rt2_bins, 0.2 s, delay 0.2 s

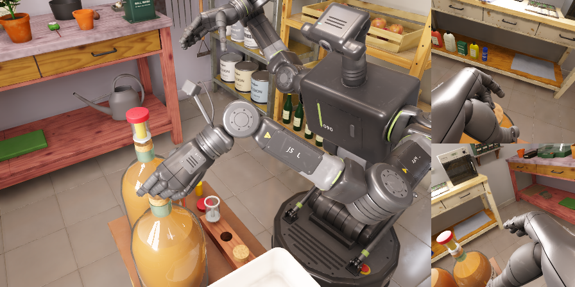R 439 -284 481, 68 41 -60, 56 -83 7, 96, tips 15 -12 123, 21 106 124, 4 106 125, -13 107 122, -28 104 102. L 764 -36 346, 31 -65 -70, -90 -43 0, 34, tips 15 -13 124, 15 -80 125, 6 -44 74, -10 -40 64, -22 -40 59. Camera 956 444 800, -48 -64 -59, -78 62 -4

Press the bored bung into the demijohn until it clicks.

0 128 128 128 128 128 128 0 128 128 128 128 128 128 128 128 128 128 128 128 128 128 128 129 125 120 130 128 130 164 128 128 128 128 128 128 128 128 128 128 128 128 129 129 128
